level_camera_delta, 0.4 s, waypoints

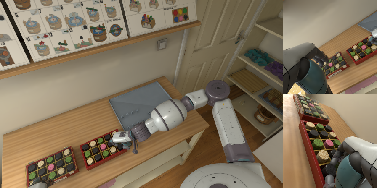R -115 987 434, -5 100 1, -96 -5 29, 15, tips 24 33 133, 26 82 136, 9 55 81. L -308 693 92, 1 100 1, 48 0 -88, 119, tips 21 14 152, 30 -130 154, 6 -130 154. Base. Camera 1024, 1 75 66, 100 -1 0

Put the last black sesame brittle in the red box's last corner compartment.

R500500500500500500503t500498500i500502499m500500502 L500500500 B500500500
